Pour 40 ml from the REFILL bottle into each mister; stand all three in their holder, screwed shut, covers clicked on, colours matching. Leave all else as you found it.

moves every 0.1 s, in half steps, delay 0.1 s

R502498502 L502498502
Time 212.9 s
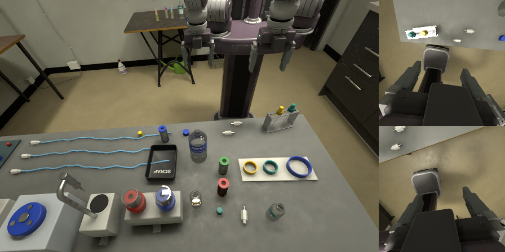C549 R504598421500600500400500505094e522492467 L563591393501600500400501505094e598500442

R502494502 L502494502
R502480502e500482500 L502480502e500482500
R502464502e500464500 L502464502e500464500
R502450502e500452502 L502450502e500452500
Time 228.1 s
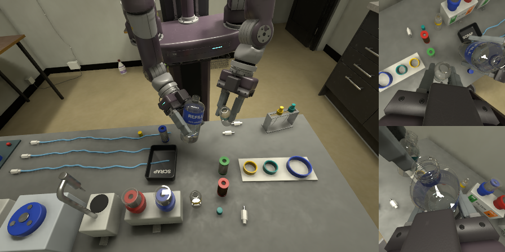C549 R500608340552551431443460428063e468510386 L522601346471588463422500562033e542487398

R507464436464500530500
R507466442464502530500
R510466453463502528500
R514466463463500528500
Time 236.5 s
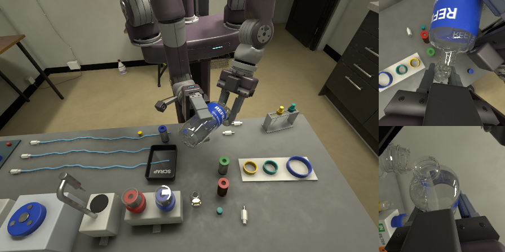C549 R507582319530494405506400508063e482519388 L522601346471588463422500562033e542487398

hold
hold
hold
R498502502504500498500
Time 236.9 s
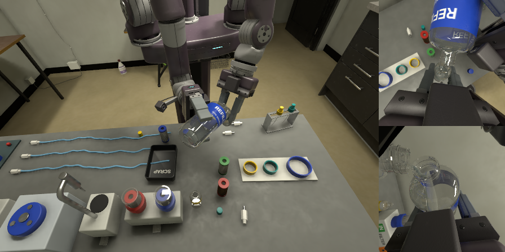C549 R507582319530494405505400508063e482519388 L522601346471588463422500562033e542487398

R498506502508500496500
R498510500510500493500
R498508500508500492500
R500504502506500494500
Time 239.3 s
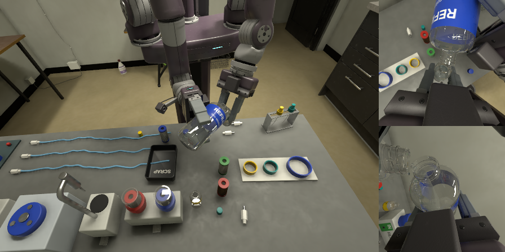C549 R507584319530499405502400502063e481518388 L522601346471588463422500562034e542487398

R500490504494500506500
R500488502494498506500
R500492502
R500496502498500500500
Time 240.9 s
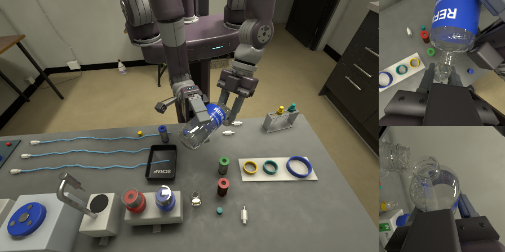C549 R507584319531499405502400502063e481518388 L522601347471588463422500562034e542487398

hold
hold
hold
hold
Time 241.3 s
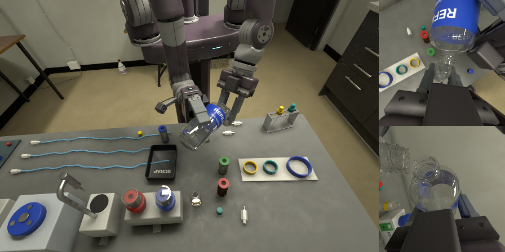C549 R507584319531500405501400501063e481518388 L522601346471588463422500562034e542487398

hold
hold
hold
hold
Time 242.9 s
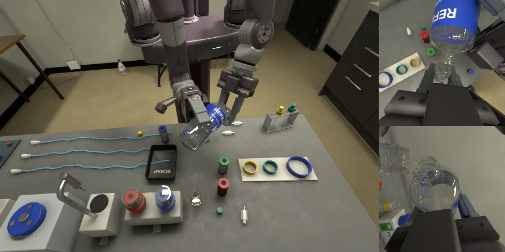C549 R507584319531500405501400501063e481518388 L522601346471588463422500562034e542487398

R498510502513502487500
R498516502519502485500
R496520502525500479500
R494524504531500476500
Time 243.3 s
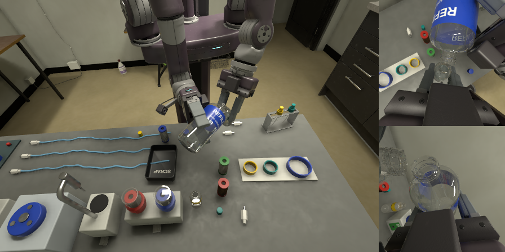C549 R507586319530506405493401492063e481517388 L522601346471588463422500562034e542487398

R488528509535500472500
R485530511538500468500
R483530513542500466500 L504502500500498500500
R481530515542500468500 L510508495498494500500
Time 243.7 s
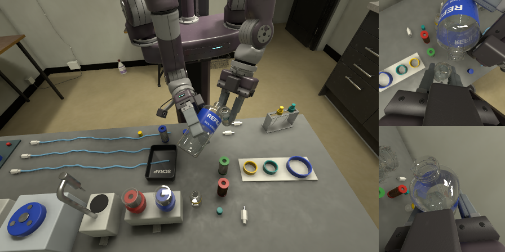C549 R505593320534523409474409468063e478513387 L522601346471588463422500562034e542487398

R469530520542502466500 L531522482492484502500
R455528522542506464500 L556536465486472505500
R435526526542508460500 L582554452480458505500
R419524526542510460500 L597566445476450505500
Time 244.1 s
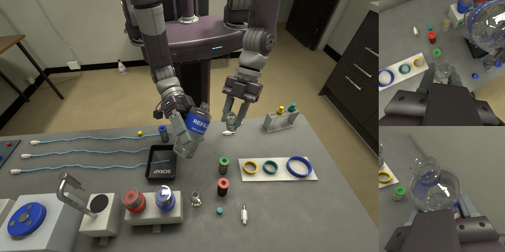C549 R498599323540541418453432443063e470509386 L528606342473586456415501553034e545492395

R409524529542512460500 L607570442476448503500
R407522529542512460500 L609568442476446503500
R411520529540512460500 L603566446476448503500
R417520526538512462500 L598562453476452505500
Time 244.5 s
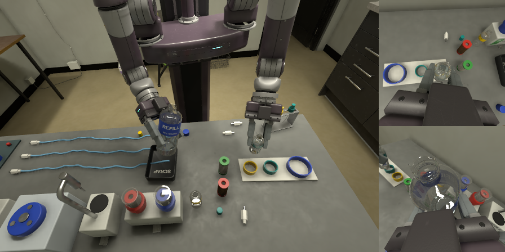C549 R478605330549553430432473432063e447508382 L551622329491575434401502516034e555515385

R437514519529510472500 L574546466482464503500
R459508512519506481500 L551530479488474503500
R480502507 L526512491494486500500
R492500504
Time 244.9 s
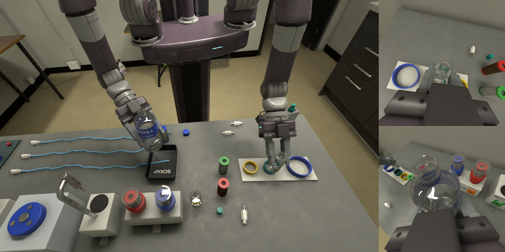C549 R466608333554556437425498433063e437509381 L564631322505568427400500494034e558525382

R500498502500500500500
L500498502
hold
hold
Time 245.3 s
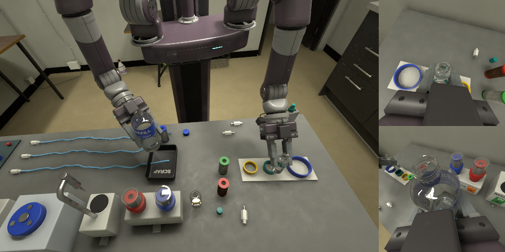C549 R465609333555556438425500434063e436509380 L565632322507567426400500491034e558526382

hold
L497502512
L493506522
L489508527
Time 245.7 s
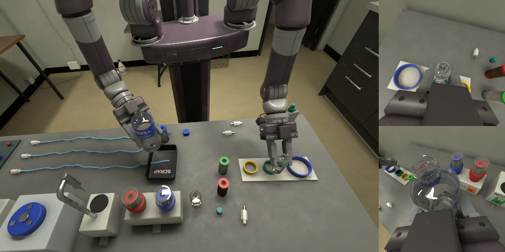C549 R465609333555556438425500434063e436509380 L565632322507567426400500491034e558526382

L491506525498500502500
L495504516
hold
hold
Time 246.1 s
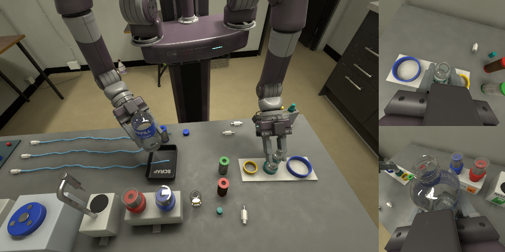C549 R465609333555556438425500434063e436509380 L563634327506567426400499491034e558527382

L500498502
hold
R500498504 L500500502500500498500
L500504502
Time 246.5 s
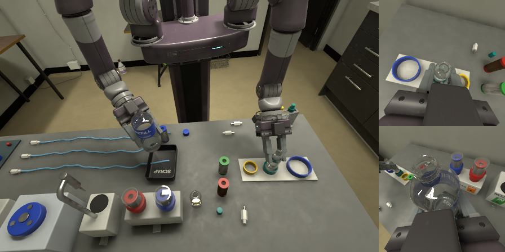C549 R465609333555556438425500434063e436509380 L563634327506567426400500491034e557527382

L500506502
L500508502
L500510502
L500510502
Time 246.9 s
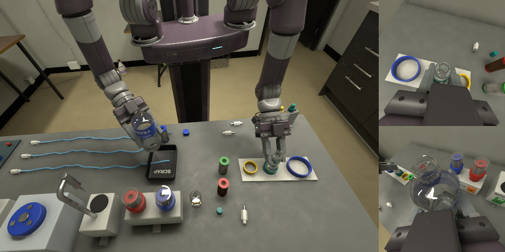C549 R465609333555556438425500434063e436509380 L563635327507567426400500491034e557528382

L500510502
L500510502
L500510504
L500510504
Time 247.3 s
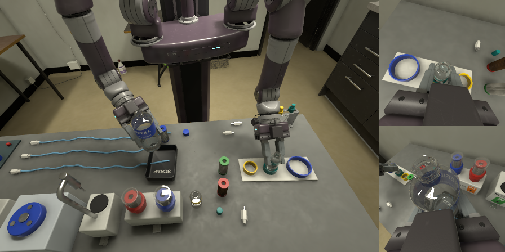C549 R465609333555556438425500434063e436509380 L563638327507567426400500491034e557531381

L502510502
L502508502
L500498502
hold
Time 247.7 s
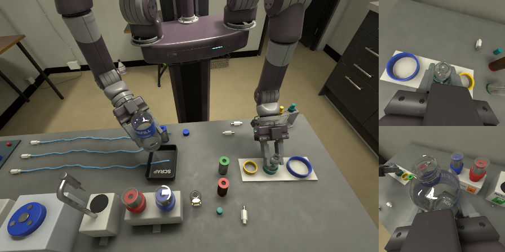C549 R465609333555556438425500434063e436509380 L563640327506567426400500492034e558533381

hold
hold
hold
hold
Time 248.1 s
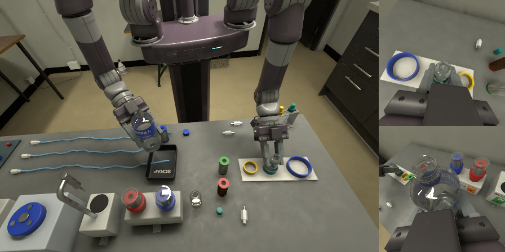C549 R465609333555556438425500434063e436509380 L563640327507567426400500491034e557533381

L500498502500500500514
hold
hold
L500498504
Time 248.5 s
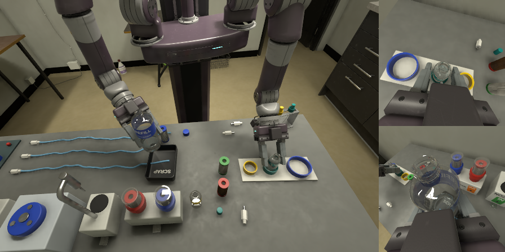C549 R465609333555556438425500434063e436509380 L563640327507567426400500491048e557533381

L500496506
L501486516
L500472530
L498458538
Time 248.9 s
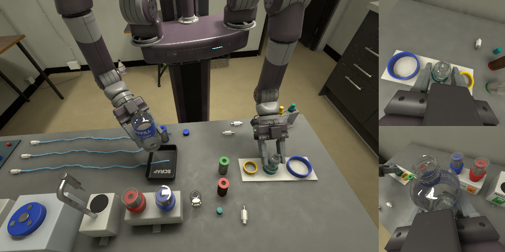C549 R465609333555556438425500434063e436509380 L563638329507567426400500491048e557530382

L496450538500502500509
L483448523498504500500
L464450500496508500500
L433462480494510500500
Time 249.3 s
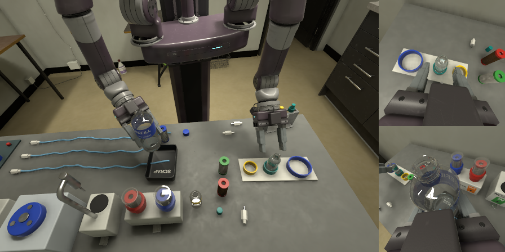C549 R465609333555556438425500434063e436509380 L561629335506567426400500493057e557522385

L406476465494512500500
L385486456492512500500
L377494453492512502500
L375498455492514502500
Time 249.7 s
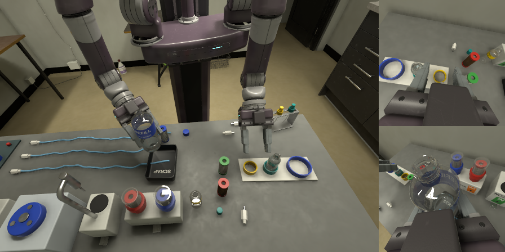C549 R465609333555556438425500434063e436509380 L540624327499563422400500501057e539520385

L377496455492514500500
L377496455492514500500
L379500454494514502500
L396514462494514502500
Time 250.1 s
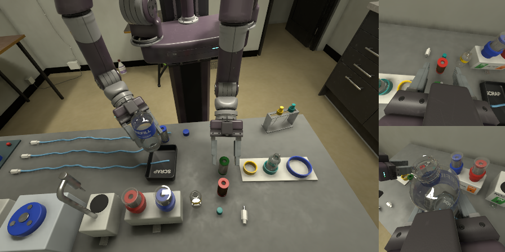C549 R465609333555556438425500434063e436509380 L518624318493559420400500509057e528523385

L418532472494512502500
L449544483494510500500
L478542493496508500500
L498528500
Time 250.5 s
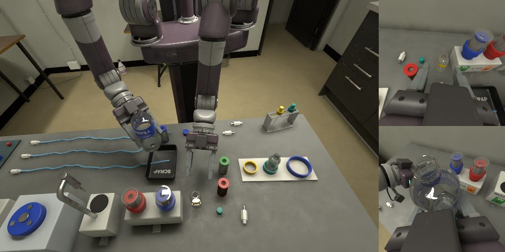C549 R465609333555556438425500434063e436509380 L500630311486556418401500517057e518533384

L504512502
L502502502498502500500
L502498502
hold
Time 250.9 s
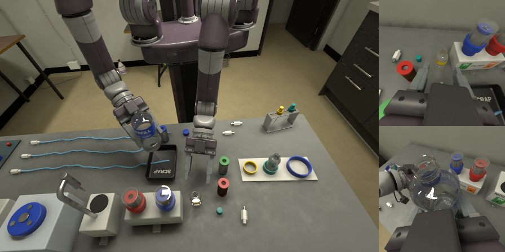C549 R465609333555556438425500434063e436509380 L499634311484555418402500520057e518538383

hold
hold
hold
hold
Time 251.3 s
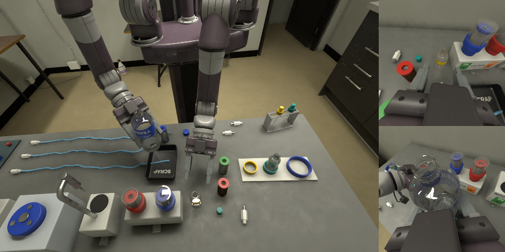C549 R465609333555556438425500434063e436509380 L499634311484555418402500520057e519538383

L502498502
hold
hold
L502498502500500500497
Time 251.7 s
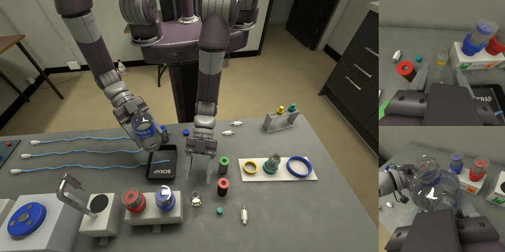C549 R465609333555556438425500434063e436509380 L499634311484555418402500520057e519538383

L502502494
L501508484500500500495
L496520470
L494528460
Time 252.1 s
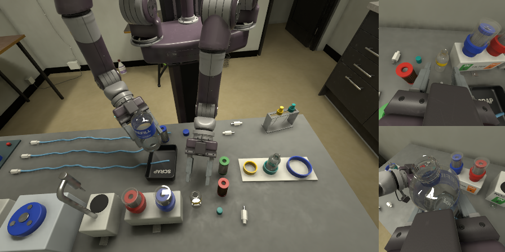C549 R465609333555556438425500434063e436509380 L499635309484555418402500520050e519539382

L494528458498500502500
L494522464
L497514476
L499508488
